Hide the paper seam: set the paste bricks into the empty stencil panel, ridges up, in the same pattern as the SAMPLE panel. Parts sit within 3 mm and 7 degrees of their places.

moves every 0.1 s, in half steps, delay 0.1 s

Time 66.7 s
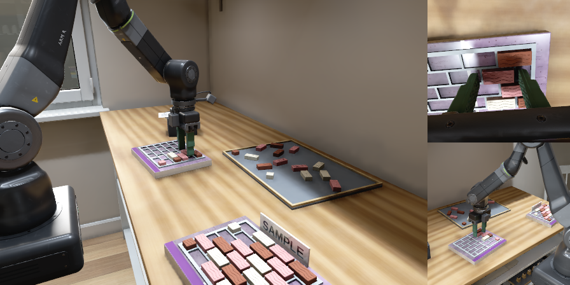C518 R477581479500600500549500413051e430450446

R542468481500480500477
R564478472500474500500
R578490463500470500500
R587496459500466500500
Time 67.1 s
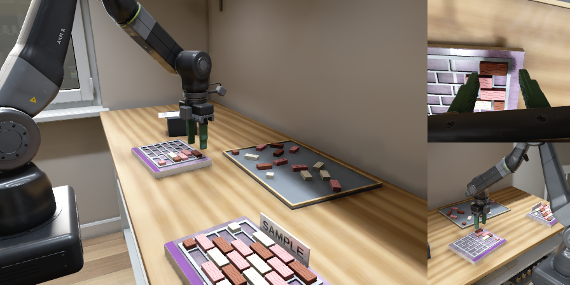C518 R487575475499600500563501422045e432449442

R593496459499466498500
R593496459499466498500
R591498458499466498500
R591498458501466497500
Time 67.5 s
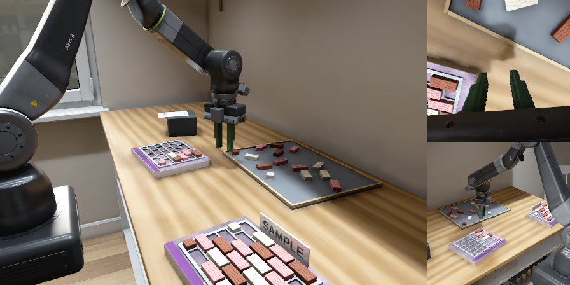C518 R508575466499600500581501441028e443453440

R591498458502466499500
R593498459500466500500
R593498459499464498500
R591500460499464498500
